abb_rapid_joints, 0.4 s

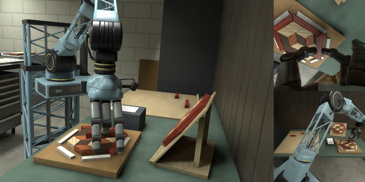R joints -8 45 -34 79 26 64 -7, 820 -165 89, -1 0 -100, 92 -38 -1, 12, tips 0 -19 158, 30 108 169, 0 16 160, -30 108 169. Torso joints 454. Base. Camera 1388 -508 361, -76 62 -21, 62 78 6
MoveAbsJ [-8.2,45.4,-34.0,79.3,26.3,63.9,-7.1], vmax, fine, tool0;
g_MoveTo 11.8;
Set_thumb [0.0,-19.1,157.9];
Set_index [30.3,108.3,169.5];
Set_middle [0.0,16.0,160.5];
Set_ring [-30.3,107.5,169.2];
Set_torso [454.0];
Set_base [0.0,0.0,0.0];

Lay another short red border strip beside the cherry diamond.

MoveAbsJ [-5.1,48.2,-32.8,76.8,27.0,62.8,-9.2], vmax, fine, tool0;
g_MoveTo 0.0;
Set_thumb [0.0,-16.4,156.3];
Set_index [30.3,108.2,169.5];
Set_middle [0.0,12.9,158.7];
Set_ring [-30.3,108.0,169.2];
Set_base [-0.1,0.2,0.0];
